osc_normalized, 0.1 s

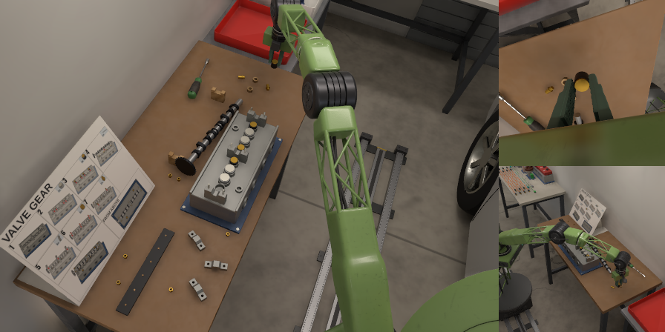R 1104 -277 87, 0 0 -100, -74 -67 0, 24. Base. Camera 31 483 1205, 49 -33 -81, -43 -90 11

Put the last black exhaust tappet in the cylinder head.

[0.000, 0.000, 0.000, 0.000, 0.000, 0.000, 0.75, -0.115, 0.121, -0.006]
